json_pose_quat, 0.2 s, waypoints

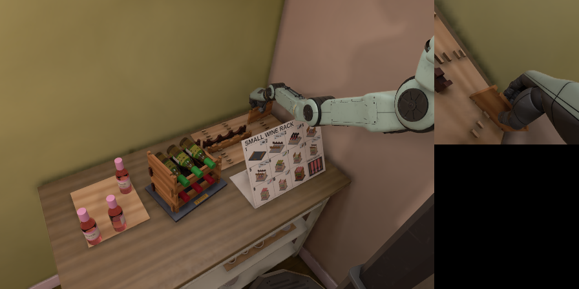R 861 -36 86, 18 -32 -93, 93 36 6, 22, tips 19 35 149, 31 76 150, 8 76 150, -13 48 79. Base. Camera -248 585 1012, 67 -24 -70, -29 -96 6
{"arm": {"position": [0.861, -0.036, 0.086], "rotation": [0.169, 0.559, 0.808, -0.079], "gripper": 0.022, "thumb": [0.019, 0.035, 0.149], "index": [0.031, 0.076, 0.150], "middle": [0.008, 0.076, 0.150], "ring": [-0.013, 0.048, 0.079]}, "base": [0.000, 0.000, 0.000]}

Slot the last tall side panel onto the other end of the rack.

{"arm": {"gripper": 0.019, "thumb": [0.019, 0.038, 0.149], "index": [0.031, 0.075, 0.150], "middle": [0.008, 0.074, 0.150]}, "base": [0.000, 0.000, -0.001]}
